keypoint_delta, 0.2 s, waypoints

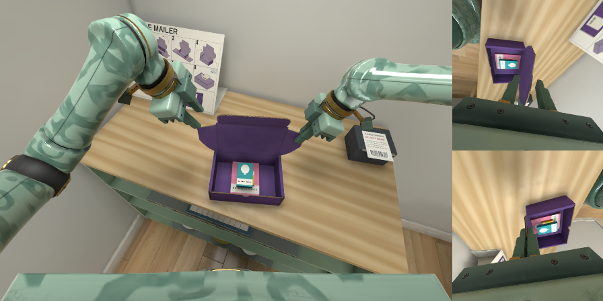R 209 433 345, -34 94 5, -12 1 -99, 2. L -71 337 336, 38 90 22, 11 -28 96, 34. Base. Head 0 55. Camera 1400, 0 82 57, 100 0 0

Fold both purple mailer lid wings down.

R501500500498499497499499506 L487524544495518463494499459 B500500500 E501500
